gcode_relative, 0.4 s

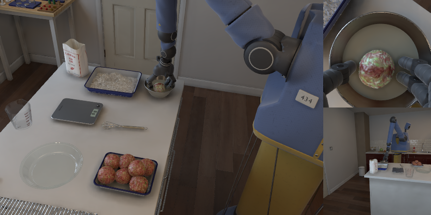R -69 -764 959, -16 -23 -96, -82 57 -1, 74, tips 0 -49 176, 15 47 178, -15 47 178. Base. Camera 1088 -60 1890, -67 -40 -62, -55 83 6

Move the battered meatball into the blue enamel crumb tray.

G91 G1 X0.4 Y0.1 Z6.1 A1.9 B-1.3 C0.0 S77.4
